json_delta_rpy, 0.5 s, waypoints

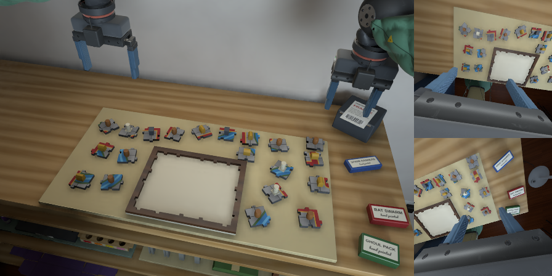R 692 -470 290, 0 0 -100, -4 -100 0, 70. L 638 63 321, 0 0 -100, 0 -100 0, 110. Camera 77 -316 733, 69 18 -70, 27 -96 2

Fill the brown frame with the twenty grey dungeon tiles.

{"right": {"position": {"x": 47.1, "y": 6.4, "z": -118.3}, "rotation": {"roll": -0.3, "pitch": -0.1, "yaw": -39.5}, "grip": 0.31}, "left": {"position": {"x": 0.9, "y": -0.2, "z": -0.4}}}
